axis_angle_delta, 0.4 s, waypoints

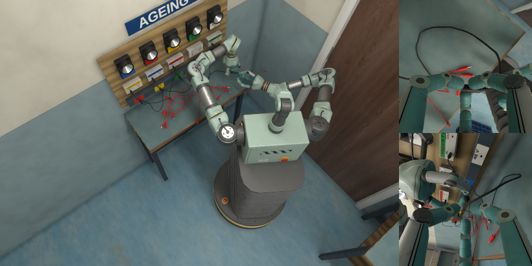R 513 77 936, 53 85 0, -20 13 -97, 22, tips 0 -19 146, 16 9 146, -16 10 146. L 561 135 929, 0 0 -100, 8 -100 0, 11, tips 0 14 131, 10 -5 131, -13 -7 132. Base. Camera -546 346 2298, 45 0 -89, -6 -100 -3

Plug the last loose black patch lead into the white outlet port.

right position: 1.2 0.5 -0.7; rotation: 0.71 0.64 -0.30 3.7; gripper: 2.2; index: 0.0 0.0 0.0; middle: 0.0 0.0 0.0
left position: 0.0 0.0 0.0; gripper: 0.0; thumb: 0.0 -0.2 -0.1; index: -0.6 -0.1 -0.2; middle: 0.9 0.3 -0.6
base: 0.0 0.0 0.0
